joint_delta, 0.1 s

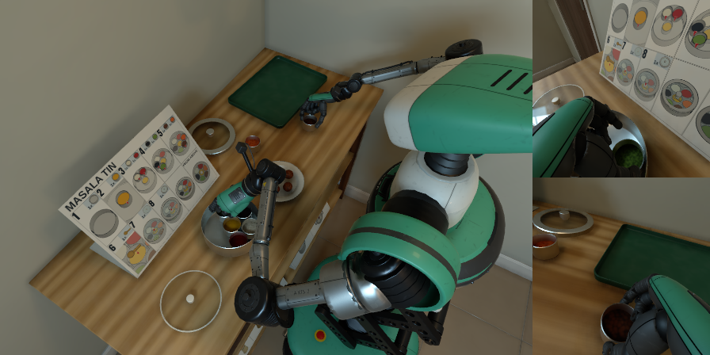R joints 11 86 -37 101 97 -18 17, 454 -380 33, 5 43 -90, 99 -12 -1, 34, tips 15 13 124, 15 81 126, 6 44 74, -10 40 66, -22 40 59. L joints 49 29 -66 107 8 -109 135, 506 112 84, 42 -14 -90, -33 -94 0, 36, tips 15 -11 124, 14 -82 125, 6 -43 71, -10 -41 61, -22 -40 56. Torso joints 299. Base. Camera 103 533 999, 30 -50 -81, -86 -51 0

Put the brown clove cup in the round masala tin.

R500503501503501501502483t501514498i501487498m500500497r500500498l501500497 L512503496505512493503499t500500500i500501500m500499503r500500503l500500502 T499 B500500500
